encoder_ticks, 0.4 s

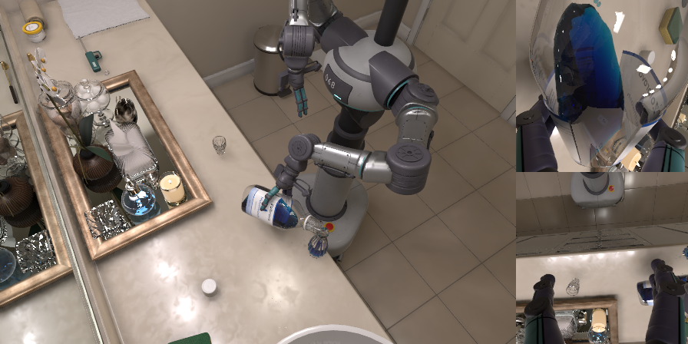R joints 152 -1 54 87 -22 -76 -33, 275 18 251, 0 0 -100, 0 100 0, 83, tips 0 -50 96, 8 49 97, -8 49 97. L joints 106 44 68 110 58 73 83, 428 185 109, 59 18 -79, 78 10 61, 62, tips 0 37 96, 8 -36 97, -8 -36 97. Torso joints 288. Camera 683 546 918, -28 -48 -83, -86 50 0
3780,2039,2662,3043,1792,1186,1667,83,0,-50,96,8,49,97,-8,49,97,3259,2547,2820,3297,2711,2879,2991,62,0,37,96,8,-36,97,-8,-36,97,288

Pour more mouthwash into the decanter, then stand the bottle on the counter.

3780,2040,2662,3044,1792,1186,1667,83,0,-50,96,8,49,97,-8,49,97,3284,2494,2755,3190,2718,2932,2819,47,0,11,92,8,-15,95,-8,-15,95,288
